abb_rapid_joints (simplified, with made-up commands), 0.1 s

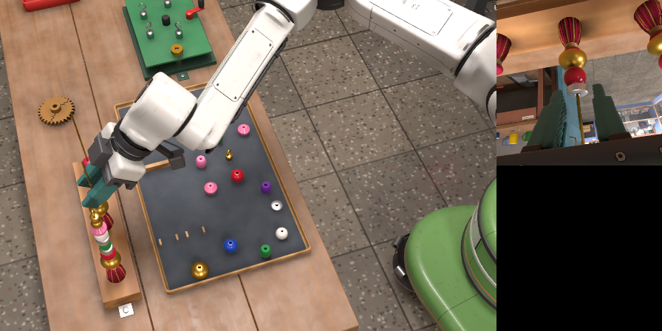R joints 71 98 -107 102 60 -44 57, 952 -286 142, 63 -10 -77, 16 99 0, 32. Torso joints 388. Base. Camera 996 369 1095, -26 -50 -83, -89 46 0
MoveAbsJ [71.4,97.7,-106.6,101.8,60.2,-44.4,56.9], v10, fine, tool0;
g_MoveTo 32.3;
Set_torso [387.9];
Set_base [0.0,0.0,0.0];

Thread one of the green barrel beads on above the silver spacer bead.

MoveAbsJ [73.5,97.8,-106.2,105.0,58.8,-45.2,58.2], v150, fine, tool0;
Set_base [-0.1,0.0,0.0];
